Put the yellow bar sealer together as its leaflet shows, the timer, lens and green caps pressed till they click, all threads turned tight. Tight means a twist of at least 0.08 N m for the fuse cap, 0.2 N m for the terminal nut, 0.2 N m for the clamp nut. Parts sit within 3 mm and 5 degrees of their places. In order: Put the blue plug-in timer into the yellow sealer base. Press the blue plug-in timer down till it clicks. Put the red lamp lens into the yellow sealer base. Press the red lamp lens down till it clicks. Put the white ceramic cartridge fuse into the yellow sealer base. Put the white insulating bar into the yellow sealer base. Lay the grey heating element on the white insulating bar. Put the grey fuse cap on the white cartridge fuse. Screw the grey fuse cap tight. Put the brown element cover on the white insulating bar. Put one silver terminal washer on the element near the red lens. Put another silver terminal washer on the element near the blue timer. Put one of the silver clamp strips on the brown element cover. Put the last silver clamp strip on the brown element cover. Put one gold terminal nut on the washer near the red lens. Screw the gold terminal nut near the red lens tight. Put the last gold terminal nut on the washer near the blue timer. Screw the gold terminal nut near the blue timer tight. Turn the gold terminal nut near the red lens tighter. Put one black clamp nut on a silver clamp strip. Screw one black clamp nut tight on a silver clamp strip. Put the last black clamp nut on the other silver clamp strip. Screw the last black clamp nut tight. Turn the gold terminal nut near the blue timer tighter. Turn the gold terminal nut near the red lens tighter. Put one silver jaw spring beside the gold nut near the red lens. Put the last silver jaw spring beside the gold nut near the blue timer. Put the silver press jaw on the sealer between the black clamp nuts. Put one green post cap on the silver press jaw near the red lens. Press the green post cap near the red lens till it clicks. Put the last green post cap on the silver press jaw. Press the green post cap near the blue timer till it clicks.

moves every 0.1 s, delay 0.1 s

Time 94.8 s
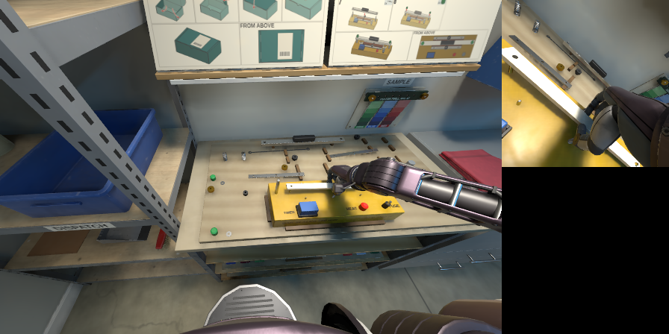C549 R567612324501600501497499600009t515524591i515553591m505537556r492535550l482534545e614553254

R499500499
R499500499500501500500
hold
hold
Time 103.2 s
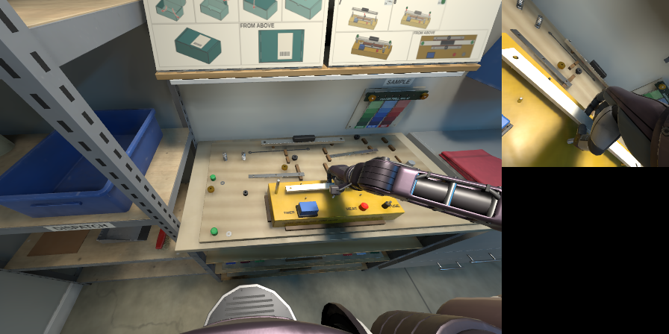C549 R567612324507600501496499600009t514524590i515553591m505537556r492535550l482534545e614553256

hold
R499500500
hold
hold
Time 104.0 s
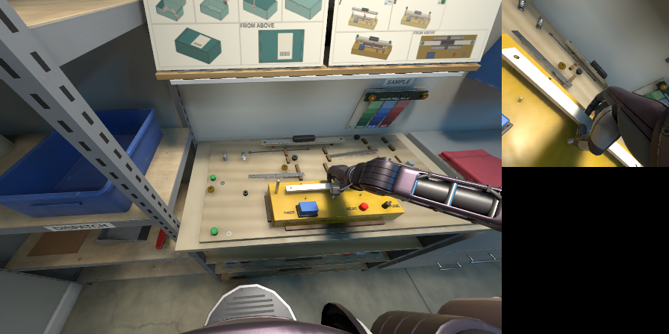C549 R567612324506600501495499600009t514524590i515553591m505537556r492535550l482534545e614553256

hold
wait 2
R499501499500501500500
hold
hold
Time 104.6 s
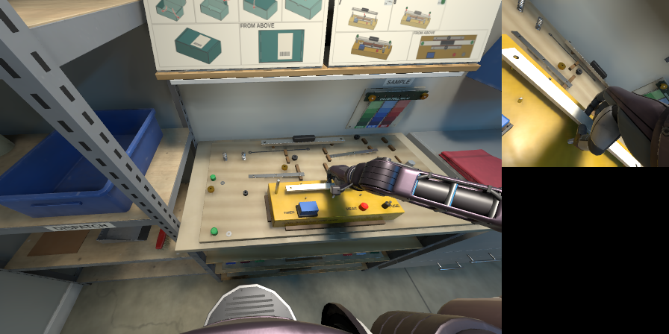C549 R567613324506600501496499600008t514524590i515553591m505537556r492535550l482534545e614553256

R499501500500500501500
hold
R499499500500500500500
hold
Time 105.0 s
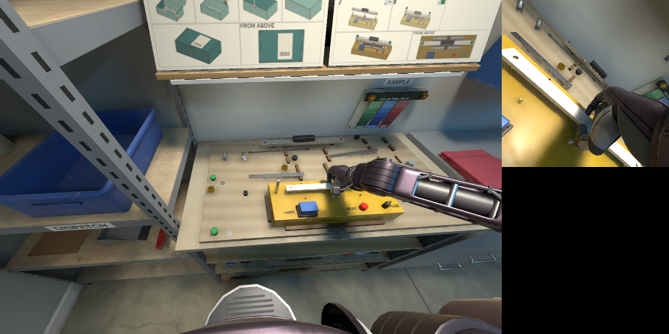C549 R567612324505600501496499600008t514524590i515553591m505537556r492535550l482534545e614553255

hold
hold
hold
R499500500
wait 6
Rt500501500i500498499
Rt500501500i500499500
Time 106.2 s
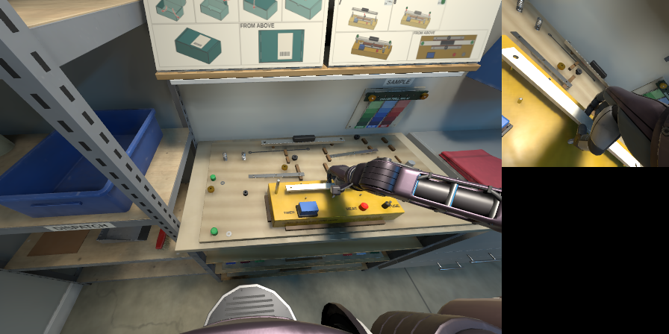C549 R567612324505600501496499600009t514524590i515553591m505537556r492535550l482534545e614553255

Rt500499500i500501500
Rt500496500i500504500
Rt499494501i499505500
Rt499495501
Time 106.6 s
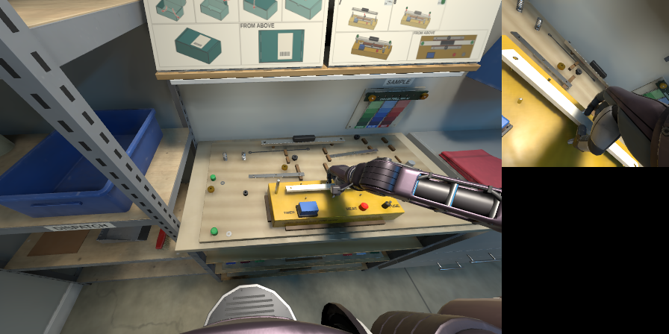C549 R567612324505600501496499600012t514521590i515556591m505537556r492535550l482534545e614553255

Rt499496500i499503500
Ri500502500
Rt500497500i500502500
R499499499t500497500
R499496499
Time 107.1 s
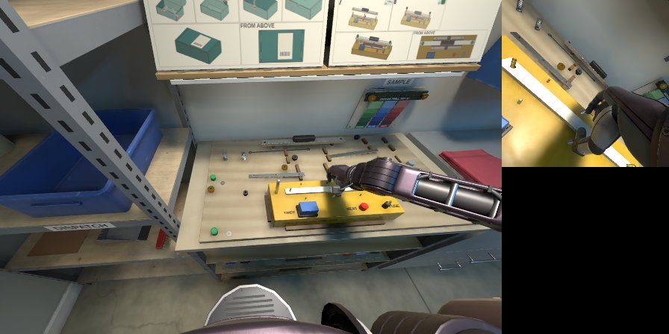C549 R567612324505600501496499600017t513518590i514559591m505537556r492535550l482534545e614553255

R499492500
R499489500t501501500m500500502r500500502l500500501
R499486500t501502500m500500504
R499486500m500500505r500500503l500500502
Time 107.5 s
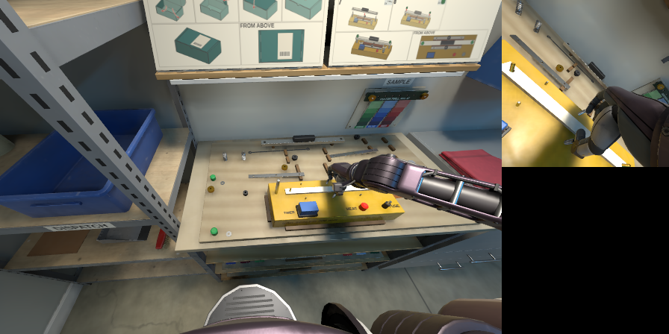C549 R567608324505600501496499600018t514517590i514559591m505536558r492535551l482534546e614552255

R499490500
Rt500501500m500500502
Rm500500501r500500502l500500501
Rm500500501l500500501
R499500499l500500501
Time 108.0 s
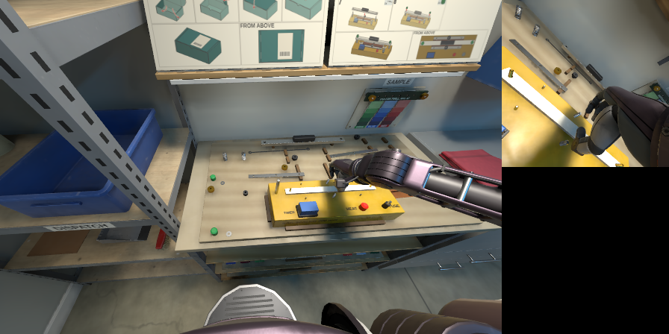C549 R567606324505600501496499600016t514519590i514559591m505536562r492534554l481534548e614552254

Rr500499501l501499502
hold
hold
R499495500499500503500
R499491500498500505500
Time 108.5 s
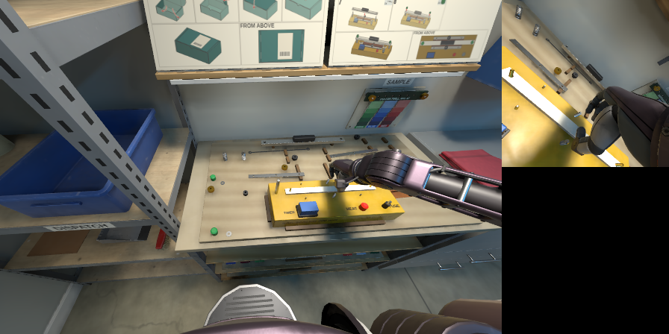C549 R567606324504600501496499600016t514519590i514559591m505536562r492534555l482533550e615552254

R500492500499500504500
R499496500
hold
hold
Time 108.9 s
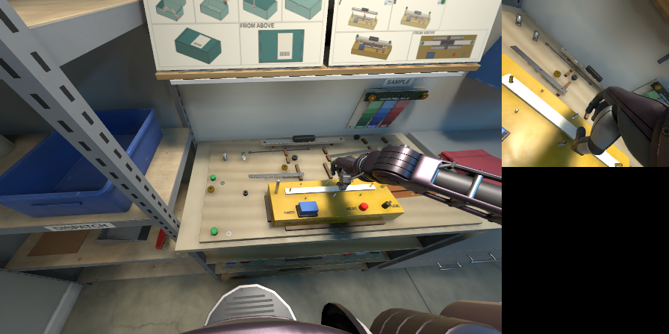C549 R567604324501600500496500600016t514519590i514559591m505536562r492534555l482533550e615552253

hold
Rt503501501i499503502m500500501
Rt522513503i499518506m499499512r500500504l500500501
Rt537529496i501541503m498524538r498508529l500499511
Rt539545485i504548495m498568538r495543545l493517533
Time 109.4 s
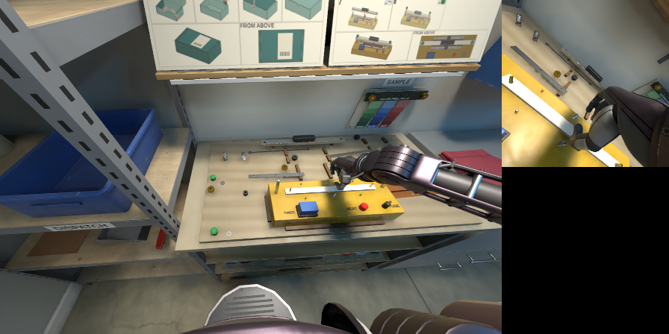C549 R567604324501600500496500600016t533529594i513577598m504537577r492533563l482532552e615552253

Rt521551473i508542485m499586514r493579528l486553532
Rt497545472i508523486m500568490r493581499l482565514
Rt488528481r498552481l486553493
Rt490512492i501500501m500508494r501515490l495523488
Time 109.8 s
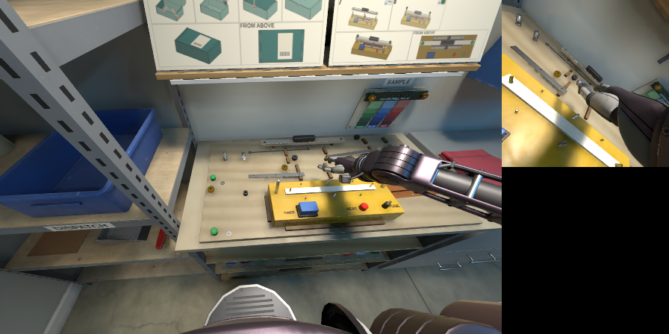C549 R567604324501600500496500600024t552583564i521618584m503622592r484616587l466593581e615552253

Rt497497503i495481516m500484510r501498502
Rt496483510i492453525m500444513r502463517l502484509
Rt488470511i493432519m501419486r505427502l511450506
Rt477462504i498440507m502433463r506424471l515438485
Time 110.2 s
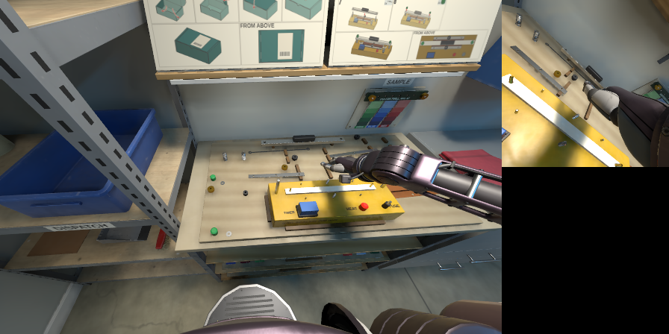C549 R567604324501600500496500600000t543572572i514578607m503570603r487583601l468580586e615552253

Rt475466496m502466459r505450457l513452467
Rr502484468l508480467
Rt491490498i500495498m500499493
Rt495497498i500497499m500500498r500500495l501500494
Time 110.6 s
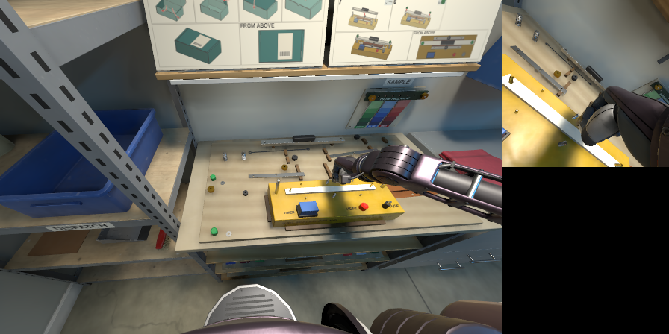C549 R567604324501600500496500600000t520539569i515542605m505537563r492534559l481532552e615552253

Rt499499499 B500501505
Rt499498498i500499500 B500505518
Ri500499500r500500499 B501509536
Rt499499499 B501514553
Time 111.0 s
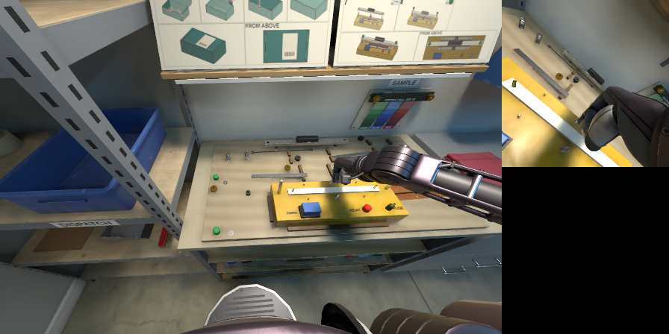C549 R566604324500600500496500600000t518537568i514540605m505537562r492534556l481533550e614552253

B501516561
B500516563
B500514555
B500510540
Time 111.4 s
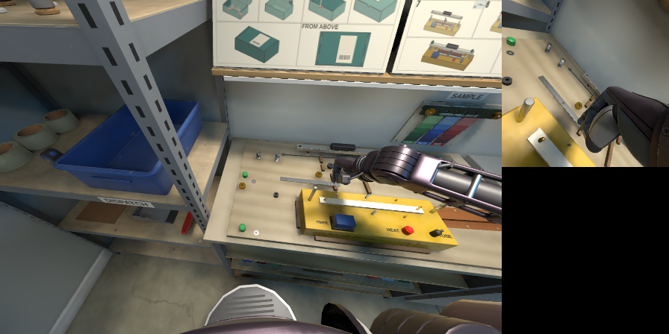C549 R567603324501600500496500600000t518537567i514540605m505537562r492534556l481533550e615551252

B501506521
hold
hold
hold
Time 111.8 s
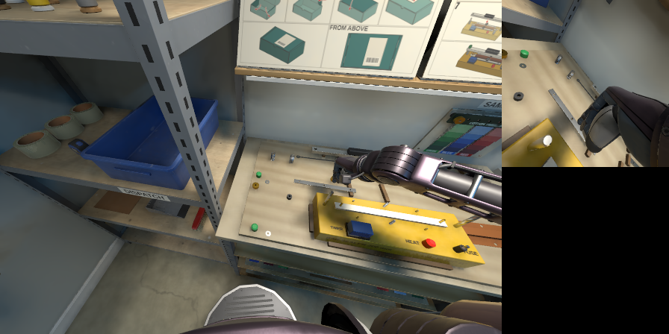C549 R567604324501600500496500600000t518537567i514540605m505537562r492534556l481533550e615552252

hold
hold
hold
hold
